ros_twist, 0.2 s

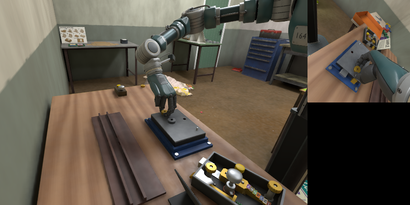R 523 -68 60, 1 -1 -100, -42 91 -2, 16, tips 14 32 124, 23 63 125, 5 62 124, -10 41 58, -22 41 52. Base. Camera 667 450 361, -17 -88 -45, -98 17 4

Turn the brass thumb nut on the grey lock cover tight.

twist: {linear: {x: -0.001, y: -0.002, z: 0.001}, angular: {x: 0.02, y: 0.00, z: -1.76}}
gripper: {position: 0.001}
thumb: {thumb_x: -0.005, thumb_y: -0.014, thumb_z: 0.005}
index: {index_x: 0.000, index_y: 0.000, index_z: 0.000}
middle: {middle_x: 0.001, middle_y: 0.007, middle_z: 0.006}
ring: {ring_x: 0.001, ring_y: 0.003, ring_z: -0.007}
little: {little_x: 0.000, little_y: 0.000, little_z: 0.000}
cmd_vel: {linear: {x: 0.000, y: 0.000}, angular: {z: 0.00}}
